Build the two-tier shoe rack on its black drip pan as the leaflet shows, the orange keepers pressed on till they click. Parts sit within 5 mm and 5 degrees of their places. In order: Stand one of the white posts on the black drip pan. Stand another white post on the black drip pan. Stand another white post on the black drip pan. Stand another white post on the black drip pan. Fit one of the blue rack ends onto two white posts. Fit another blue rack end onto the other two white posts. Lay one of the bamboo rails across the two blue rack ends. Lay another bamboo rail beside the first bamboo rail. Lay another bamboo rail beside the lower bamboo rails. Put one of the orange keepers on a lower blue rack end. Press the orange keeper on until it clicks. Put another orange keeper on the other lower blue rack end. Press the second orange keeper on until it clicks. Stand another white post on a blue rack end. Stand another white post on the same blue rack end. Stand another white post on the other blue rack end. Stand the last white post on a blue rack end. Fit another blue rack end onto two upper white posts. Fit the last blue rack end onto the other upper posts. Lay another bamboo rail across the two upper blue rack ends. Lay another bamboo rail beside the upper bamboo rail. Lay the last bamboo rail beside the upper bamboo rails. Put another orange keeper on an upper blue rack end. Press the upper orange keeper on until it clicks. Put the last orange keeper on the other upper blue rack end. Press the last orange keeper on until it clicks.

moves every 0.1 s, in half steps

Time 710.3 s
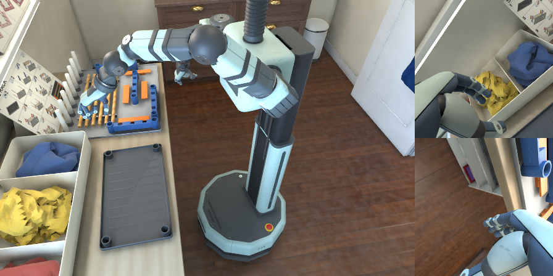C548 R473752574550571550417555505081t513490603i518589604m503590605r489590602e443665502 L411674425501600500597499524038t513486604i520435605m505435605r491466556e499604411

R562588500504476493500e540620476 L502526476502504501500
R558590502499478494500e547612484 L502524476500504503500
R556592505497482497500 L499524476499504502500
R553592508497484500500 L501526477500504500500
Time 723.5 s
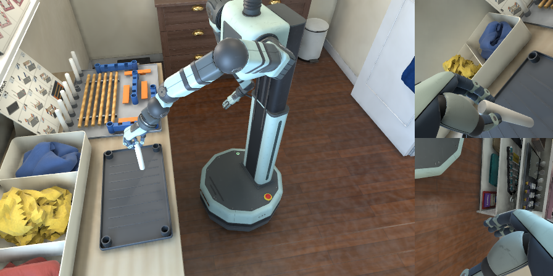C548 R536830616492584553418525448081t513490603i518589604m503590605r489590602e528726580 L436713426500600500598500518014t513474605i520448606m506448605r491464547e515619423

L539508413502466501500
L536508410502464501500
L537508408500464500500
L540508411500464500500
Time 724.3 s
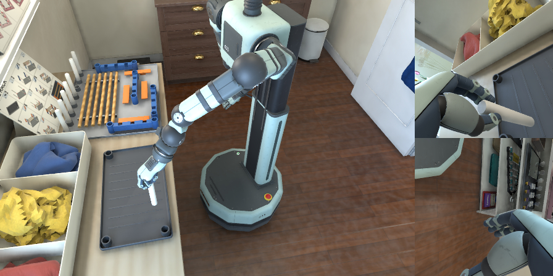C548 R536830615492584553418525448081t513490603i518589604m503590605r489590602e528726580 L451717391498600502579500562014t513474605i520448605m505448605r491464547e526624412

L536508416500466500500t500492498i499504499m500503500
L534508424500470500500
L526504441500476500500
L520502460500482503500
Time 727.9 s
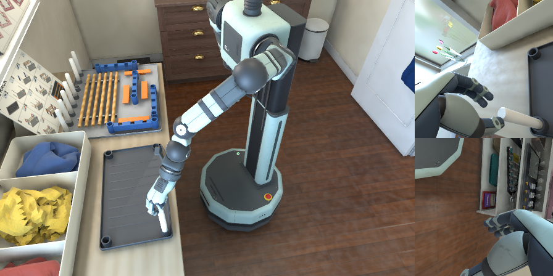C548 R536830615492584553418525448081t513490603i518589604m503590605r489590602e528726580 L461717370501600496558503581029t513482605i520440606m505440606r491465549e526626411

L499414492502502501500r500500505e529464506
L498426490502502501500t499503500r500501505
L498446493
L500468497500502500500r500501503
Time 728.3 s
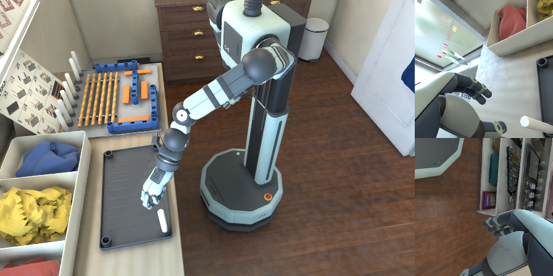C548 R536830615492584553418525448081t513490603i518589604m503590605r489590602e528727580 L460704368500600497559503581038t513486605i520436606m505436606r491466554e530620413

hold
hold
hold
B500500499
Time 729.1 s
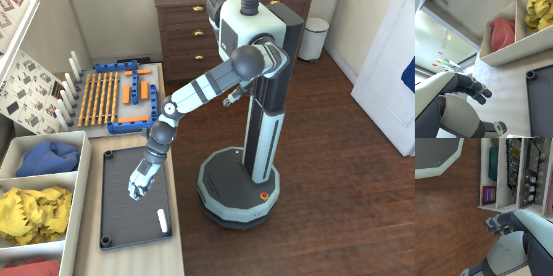C548 R536830621495584554415525453081t513490603i518589604m503590605r489590602e526727585 L446703377499600497564503577038t512486605i520436606m505436606r491466556e522619418

B517455446
L494498508 B519447437
B521441429
B522437423
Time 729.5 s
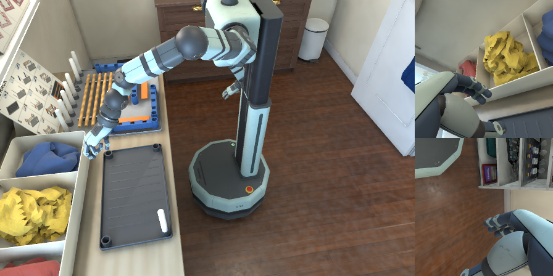C548 R537830640505584554408525470081t513490603i518589604m503590605r489590602e521727604 L403703418499600497577502563038t512486605i520436606m505436606r491466556e487619441

B523435420
B523434420
B522435422
B521438425
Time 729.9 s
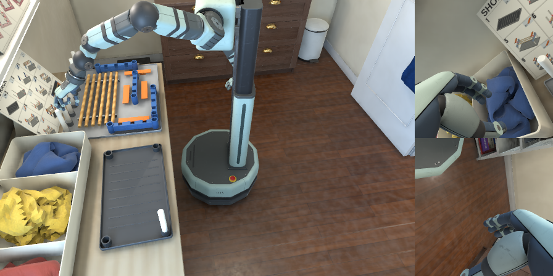C548 R544830661517584551404525491081t513490603i518589604m503590605r489590602e521727630 L362703476499600497590502544038t512486605i520436606m505436606r491466556e450619479

B520443431
B519449438
B516457448
B513467459
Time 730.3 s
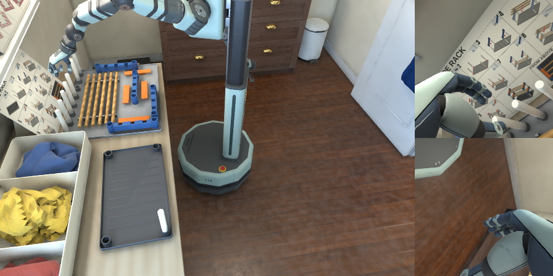C548 R552830676526584547403525508081t513490603i518589604m503590605r489590602e524727651 L342703525498600497596503528038t512486605i520436606m505436606r491466556e427619515

B509477471
B505487484
hold
hold
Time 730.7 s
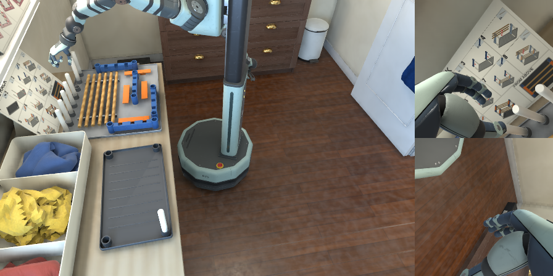C548 R555830680527584546404525512081t513490603i518589604m503590605r489590602e526727657 L339703537498600497597503524038t512486605i520436606m505436606r491466556e422619526

hold
hold
hold
hold
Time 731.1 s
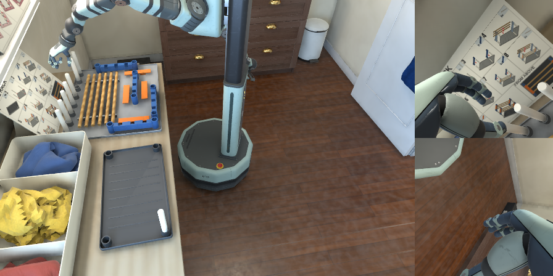C548 R555830679527584546404525512081t513490603i518589604m503590605r489590602e526727657 L338703536498600498597502524038t512486605i520436606m505436606r491466556e422619526

hold
hold
hold
hold
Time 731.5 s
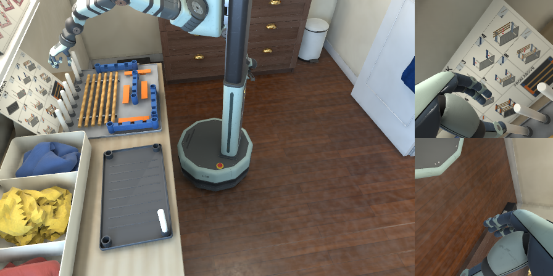C548 R555830679527584546404525512081t513490603i518589604m503590605r489590602e526727657 L339703536498600498597503524038t512486605i520436606m505436606r491466556e422619526

L494518501501502498500
L486538501501506498500
L478558498503508497500
L474566497503508497500
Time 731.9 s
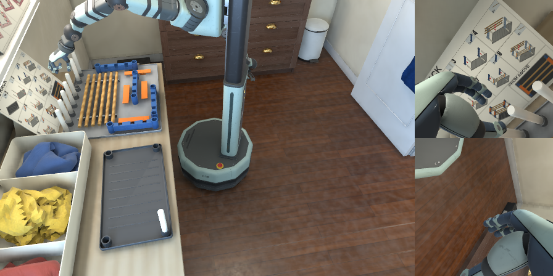C548 R555830679527584546404525512081t513490603i518589604m503590605r489590602e526727657 L335712536500600499598500520038t512486605i520436606m505436606r491466556e418624527

L478560498503508497500
L484542500501506498500
L494520501
hold
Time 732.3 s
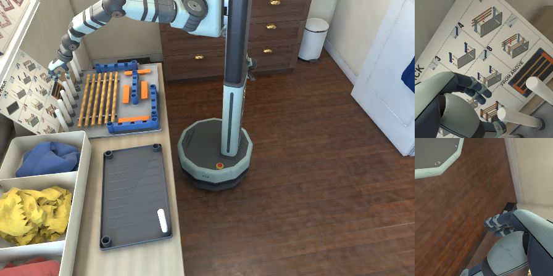C548 R555830679527584546404525512081t513490603i518589604m503590605r489590602e526727657 L332720535501600500599499517038t512486605i520436606m505436606r491466556e414632529

hold
L503496500500500500500
L502498501
L502504501t500496500i500504500m500504500
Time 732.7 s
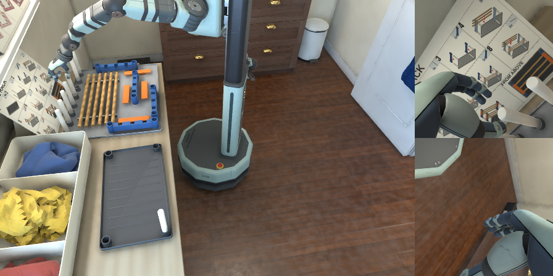C548 R555830679527584546404525512081t513490603i518589604m503590605r489590602e526727657 L332720535501600500599499517038t512486605i520436606m505436606r491466556e414632529

L502516501t500494500i500506500m500505500
L502528501i500506500m500506500
L502538501t500495500i500506500m500506500
L502540501t500495500i500506500m500506500
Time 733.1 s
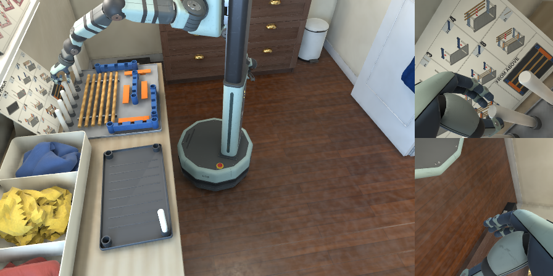C548 R555830679527584546404525512081t513490603i518589604m503590605r489590602e526727657 L332726535501600500599499517024t513480605i520444606m505443606r491466556e413635530

L503532500t500495500i500506500m500506500
L503518500t500495500i500506500m500506500
L503508500t500495500i499506500m500506500
Lt500499500i499507500m500501500
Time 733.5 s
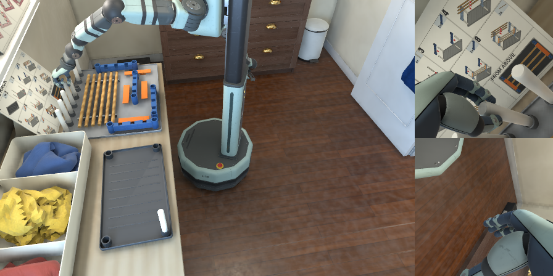C548 R555830679527584546404525512081t513490603i518589604m503590605r489590602e526727657 L332730535501600500599499517015t512477605i520450606m505449606r491466556e412638530

Lt500495499i499502499m500502499
Lt501489497i499503498m500504498r500500498
Lt502485495i499504497m500505497
Lt501488497m500504498r500500497
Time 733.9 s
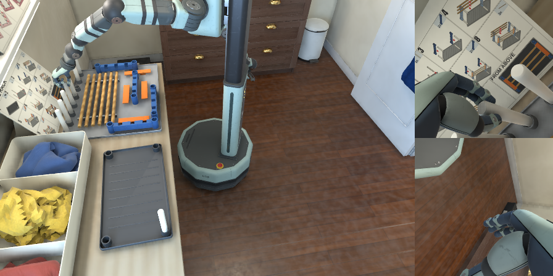C548 R555830679527584546404525512081t513490603i518589604m503590605r489590602e526727657 L332730535501600500599499517013t513475604i520450605m505449605r491466554e412638530

Lt501492498i499504499
Li499505499r500500498
L503486500t501491497m500505498r500500498
L502464501r500500498
L503440500i499505498r500500498
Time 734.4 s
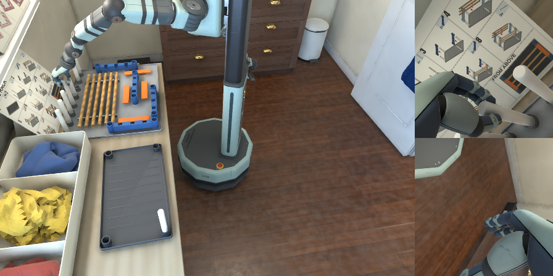C548 R555830679527584546404525512081t513490603i518589604m503590605r489590602e526727657 L332728535502600500599499517014t513475604i520450606m505449605r491466551e412636530

L504426498r500499498
L516430490
L533448476
L554466457r500499498
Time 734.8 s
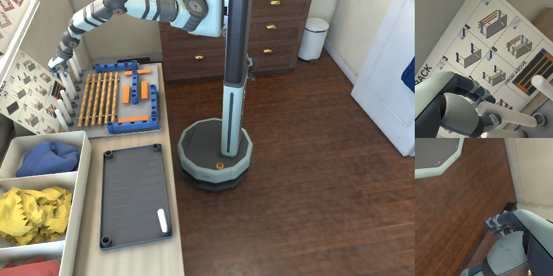C548 R555830679527584546404525512081t513490603i518589604m503590605r489590602e526727657 L334716534501600500599499517013t513475604i520450605m505449605r491465549e417627526

L571478439e556472427
L581484427e567480416
L584488424e573488418
L582492423
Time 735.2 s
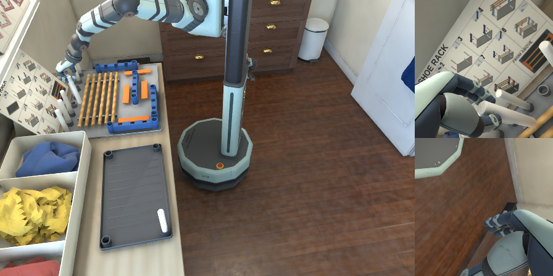C548 R555830679527584546404525512081t513490603i518589604m503590605r489590602e526727657 L350711519501600500599499517013t513475604i520450605m505449605r491464547e431622510

L579496420
L575500416
L573504415e570492459
L569506414e553472487
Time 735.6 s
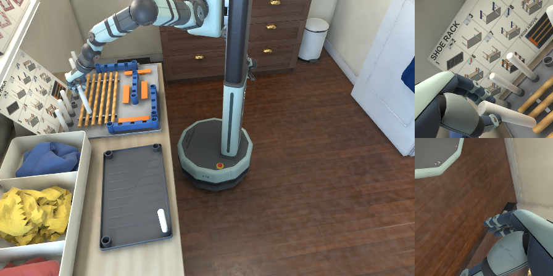C548 R555830679527584546404525512081t513490603i518589604m503590605r489590602e526727657 L366712502501600501599499517013t513475604i520450605m505449605r491464547e447623497

L565506409e535460505
L562510409e519468511
L559514404e507480511
L556520401e495494506
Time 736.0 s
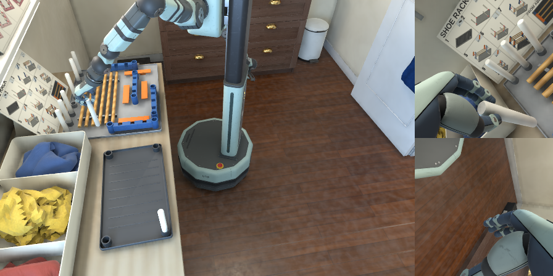C548 R555830679527584546404525512081t513490603i518589604m503590605r489590602e526727657 L377713486501600501599499517013t513475604i520450605m505449605r491464547e452616498

L553520401499500502500e486506501
L549520406e481518497
L547518412e479528493
L540516427e481534489
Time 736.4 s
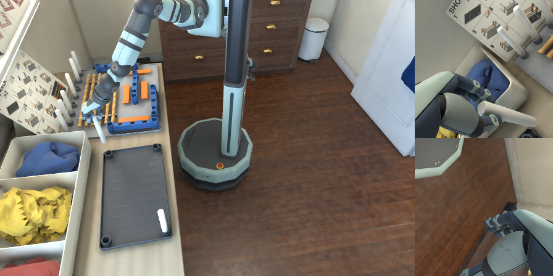C548 R555830679527584546404525512081t513490603i518589604m503590605r489590602e526727657 L388718465501600500599499517013t513475604i520450605m505449605r491464547e449619498

L532512446e485530490
L520506467e491522492
hold
hold
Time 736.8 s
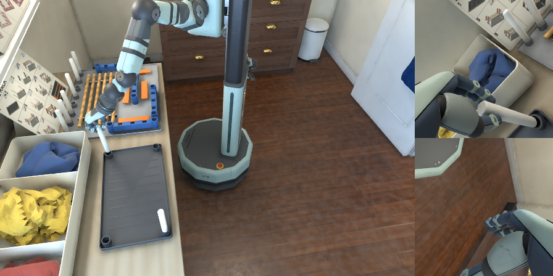C548 R555830679527584546404525512081t513490603i518589604m503590605r489590602e526727657 L394720454501600500599499517013t513475604i520450605m505449605r491464547e447624497

hold
hold
hold
L499498502
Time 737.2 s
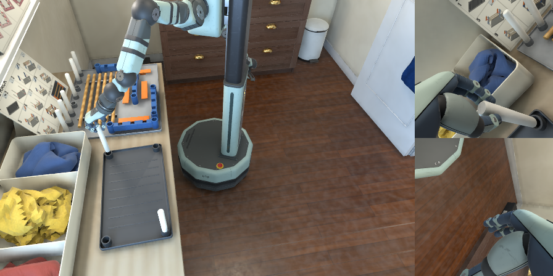C548 R555830679527584546404525512081t513490603i518589604m503590605r489590602e526727657 L393720455500600500599500517013t513475604i520450605m505449605r491464547e447624497

L499498504
hold
hold
hold
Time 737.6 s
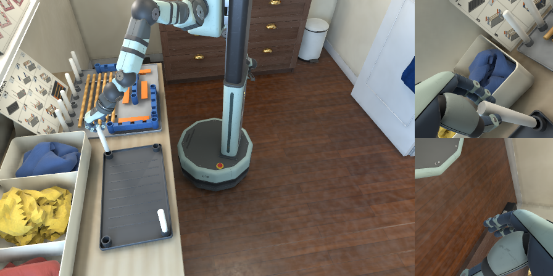C548 R555830679527584546404525512081t513490603i518589604m503590605r489590602e526727657 L393720455500600500599500517013t513475604i520450605m505449605r491464547e447623497

L503506503499500502500
L503514505496500502500e489510501
L503526505e482518500
L500534503e485526496
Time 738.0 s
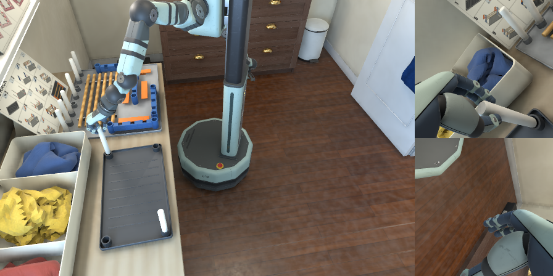C548 R555830679527584546404525512081t513490603i518589604m503590605r489590602e526727657 L394723455500600498599501517013t513475604i520450605m505449605r491464547e445625497

L500536503
L502534501
L502518501
hold
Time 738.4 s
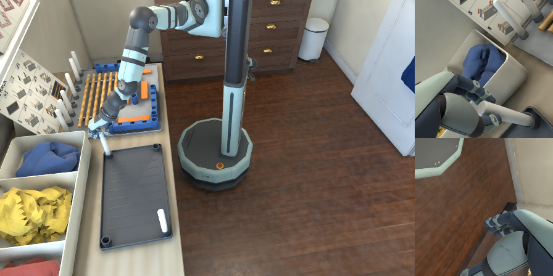C548 R555830679527584546404525512081t513490603i518589604m503590605r489590602e526727657 L393730455500600498599500517013t513475604i520450605m505449605r491464547e444630495

hold
L500498503
hold
Lt500495499i500502499m500503499
L502496501t500501500i500501500m500501500
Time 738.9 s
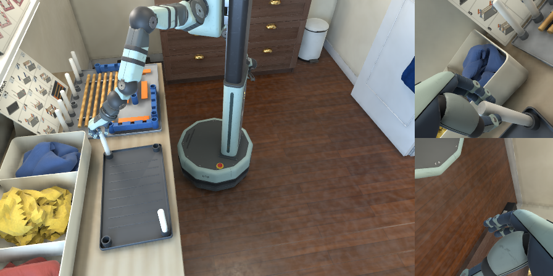C548 R555830679527584546404525512081t513490603i518589604m503590605r489590602e526727657 L393730455500600498599501517014t513475604i520450605m505449605r491464547e444630495

L502494501i500499500m500499500
L500492503
L500486503t500500499i500499500m500498500
L502474501t500501500i500498500
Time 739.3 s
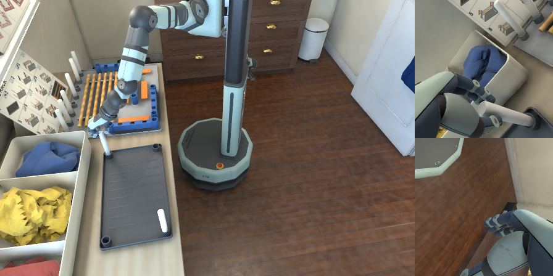C548 R555830679527584546404525512081t513490603i518589604m503590605r489590602e526727657 L393728455500600498599501517017t512477604i520448605m505447606r491464547e444629496

L501458506t500505500i500494500m500495500
L497442510t500508501i500490500m500491500r500501504
L488444524t500509500i500489500m500490500
L474464544t500505500r500501505
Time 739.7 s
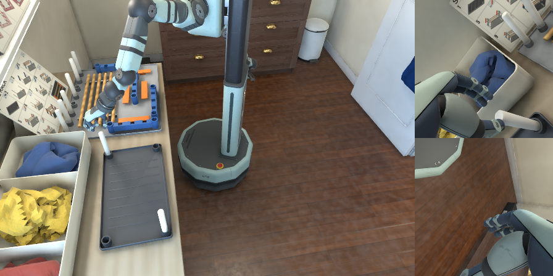C548 R555830679527584546404525512081t513490603i518589604m503590605r489590602e526727657 L393720456500600498599501517030t512483605i520441605m505440606r491465549e443622500

L460484563r500501505
L448496582
L440500591
L439500595r500500501
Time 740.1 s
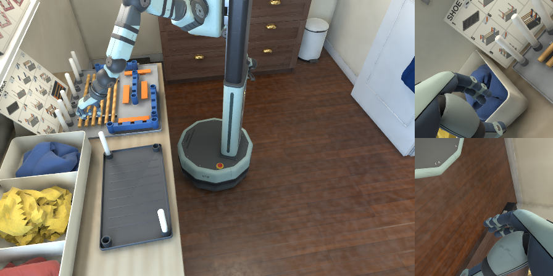C548 R555830679527584546404525512081t513490603i518589604m503590605r489590602e526727657 L382717472500600498599501517038t512486604i520435605m505436606r491466555e437616508

L441500594501500498500
L441500596
L441500596
L441500594
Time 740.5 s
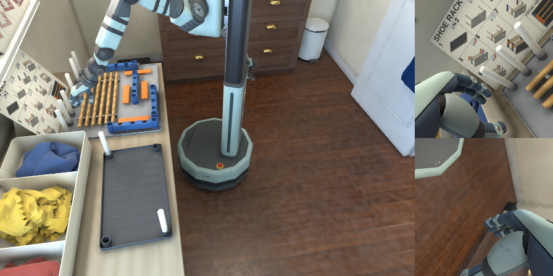C548 R555830679527584546404525512081t513490603i518589604m503590605r489590602e526727657 L369718492501600499599500517039t512486604i520435605m505436606r491466555e430614519

L441500594
L441500594
L442500595
L442500595
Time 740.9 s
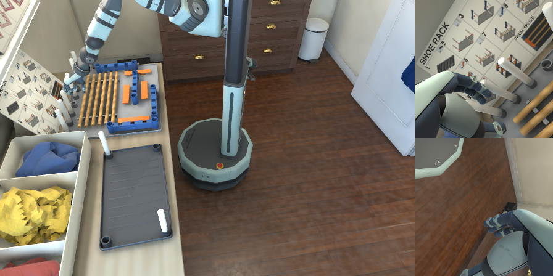C548 R555830679527584546404525512081t513490603i518589604m503590605r489590602e526727657 L358718508501600499598499517039t512486604i520435605m505436606r491466555e422615530

L442500595
L442500592503500500500
L443500593
L443500593
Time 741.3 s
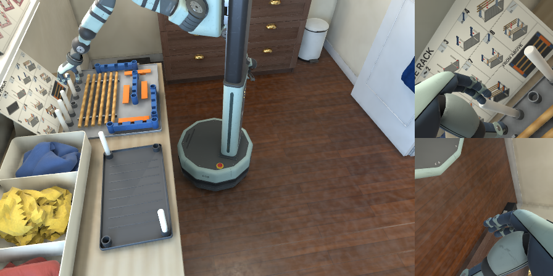C548 R555830679527584546404525512081t513490603i518589604m503590605r489590602e526727657 L345719528501600500598499517039t512486604i520435605m505436606r491466555e416619542

L445500592
L446500587
L454500574
L468500554
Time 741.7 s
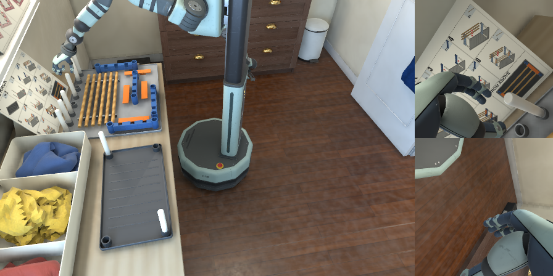C548 R555830679527584546404525512081t513490603i518589604m503590605r489590602e526727657 L332719548501600500598499517039t512486604i520435605m505436606r491466555e412626553

L482500532
L494498513
hold
hold
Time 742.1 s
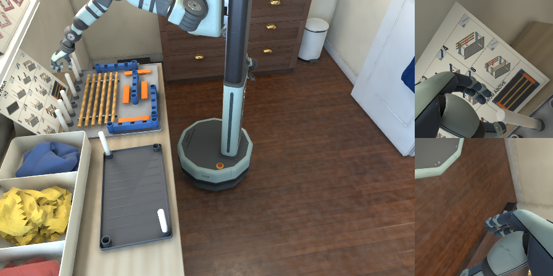C548 R555830679527584546404525512081t513490603i518589604m503590605r489590602e526727657 L329720552501600500598499517039t512486604i520435605m505436606r491466555e411628556

hold
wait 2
L503500497
L504500495
hold
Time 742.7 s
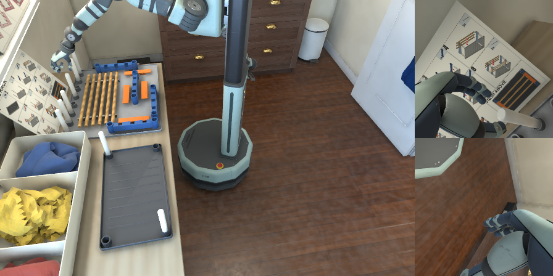C548 R555830679527584546404525512081t513490603i518589604m503590605r489590602e526727657 L329720551501600500599499517039t512486604i520435605m505436606r491466555e411628556

hold
hold
L503508500t500496500i500504500m500504500
L503522500t500495500i500505500m500506500
L503536500t500495500i500505500m500506500
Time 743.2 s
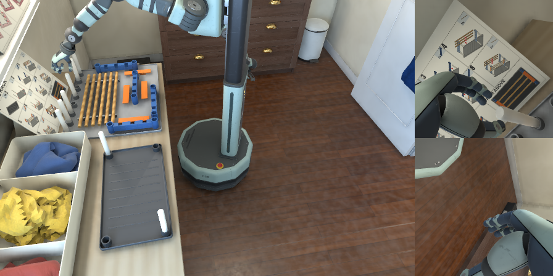C548 R555830679527584546404525512081t513490603i518589604m503590605r489590602e526727657 L330722551501600500599499517033t512484604i520438605m505439606r491466555e410629556

L502540501t500496500i500505500m500506500
L502534501500500500500t500496500i500505500m500506500
L503526500t500496500i500506500m500506500
L503514500t500496500i500506500m500506500
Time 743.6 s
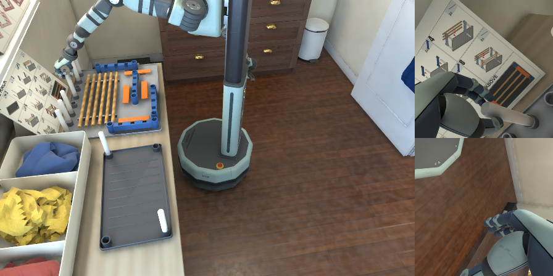C548 R555830679527584546404525512081t513490603i518589604m503590605r489590602e526727657 L330729551501600500599499517022t512479604i520444605m505445606r491466555e409634556

Lt500496500i500506500m500506500
Lt500496500i499506500m500506500
Lt500501500i499506500m500501499
Lt500496499i499502499m500503498
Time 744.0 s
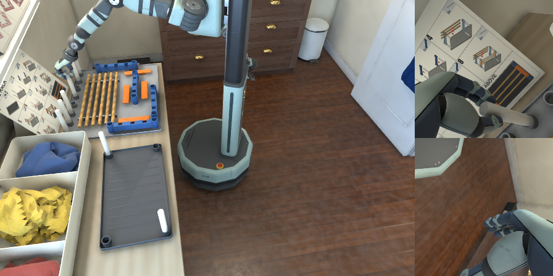C548 R555830679527584546404525512081t513490603i518589604m503590605r489590602e526727657 L330730551501600500599499517015t512478605i520451606m506451606r491466555e408635556

Lt501490497i499502498m500504497r500500499
Lt501488497r500500497
L503498500i500503499m499504499
L503494500t501491498i500504499r500500498
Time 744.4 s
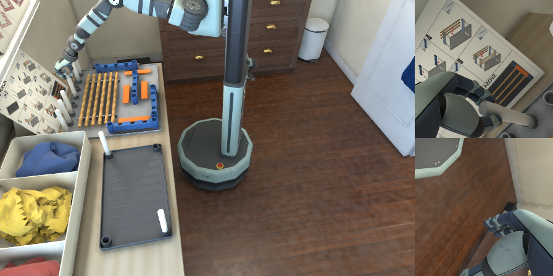C548 R555830679527584546404525512081t513490603i518589604m503590605r489590602e526727657 L330730551501600500599499517014t513477604i520450605m506451605r491466553e408635556

L503474500i499505499r500500498
L503450500t500491498m500505498r500500498
L504432498
L511428493500498500500r500500498
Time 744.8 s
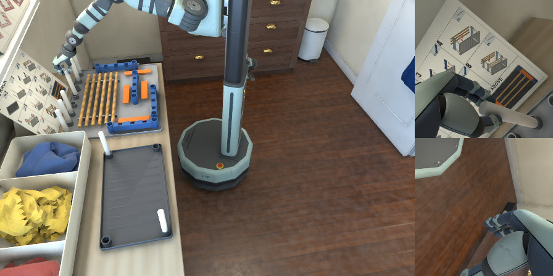C548 R555830679527584546404525512081t513490603i518589604m503590605r489590602e526727657 L330722551501600500599499517014t513476604i520450606m505451606r491466551e410629556

L527442480500490500500
L547462466500482500500r500499498
L568482450500474500500
L582490435500468500500
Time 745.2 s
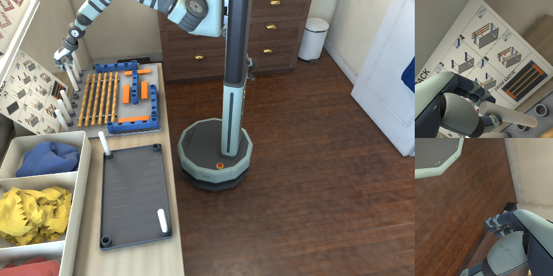C548 R555830679527584546404525512081t513490603i518589604m503590605r489590602e526727657 L338713545501600500596499528014t513476604i520450606m505451606r491465549e416618553

L591496430498464499500r500499499
L593496429498462499500
L593498429500462500500r500499499
L593498429500464500500r500499499
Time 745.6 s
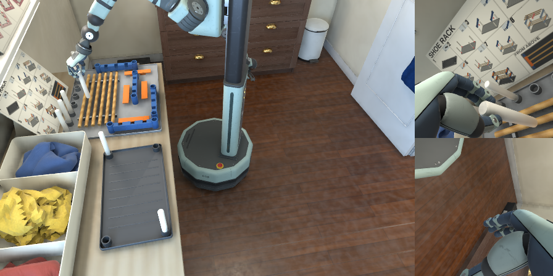C548 R555830679527584546404525512081t513490603i518589604m503590605r489590602e526727657 L357713530501600500585499553014t513476604i520450606m505451606r491464548e422609549

L593498429500464500500
L593496429500464500500
L593498429498464499500
L593498429498464499500
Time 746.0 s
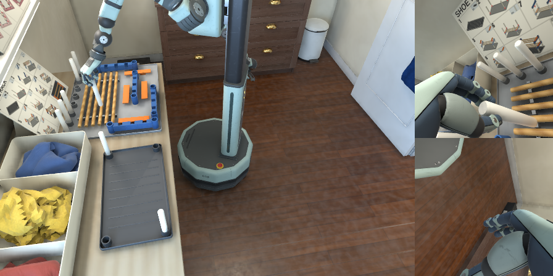C548 R555830679527584546404525512081t513490603i518589604m503590605r489590602e526727657 L376712515501600500569500573014t513476604i520450606m505451606r491464547e428604543

L594500430500462500500
L591502430500462500500
L593504429500464500500
L591504430500464500500
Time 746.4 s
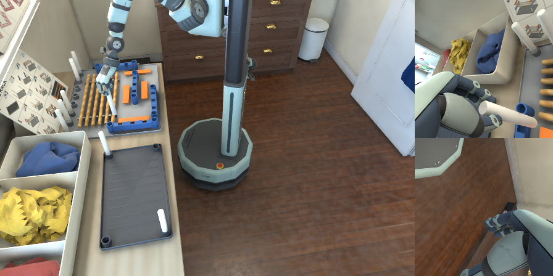C548 R555830679527584546404525512081t513490603i518589604m503590605r489590602e526727657 L392713503501600500550500587014t513476604i520450606m505451606r491464547e432601536

L593506432500464500500
L593508429498464499500
L594510430498462499500
L591510430500462500500t499490497
